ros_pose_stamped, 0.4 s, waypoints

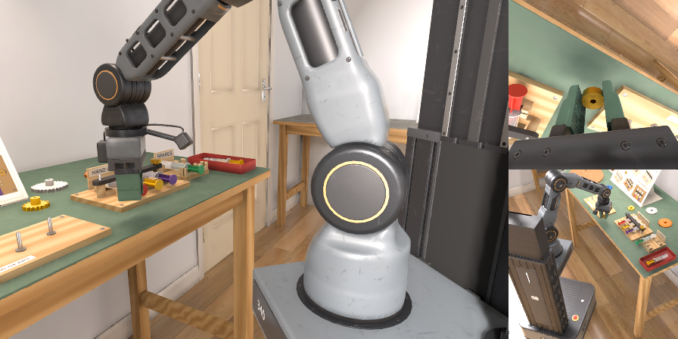R 365 -263 63, 0 0 -100, 8 100 0, 25. Base. Camera 325 390 259, -28 -93 -24, -96 28 1
pose: {position: {x: 0.3647, y: -0.2634, z: 0.0632}, orientation: {x: 0.039, y: 0.999, z: 0.000, w: 0.001}}
gripper: {position: 0.0253}
base: {forward: 0.0000, left: 0.0000, turn_left: 0.000}

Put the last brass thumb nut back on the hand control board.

pose: {position: {x: 0.3944, y: -0.3236, z: 0.0886}, orientation: {x: -0.391, y: 0.920, z: 0.002, w: 0.002}}
gripper: {position: 0.0164}
base: {forward: 0.0001, left: 0.0000, turn_left: -0.001}
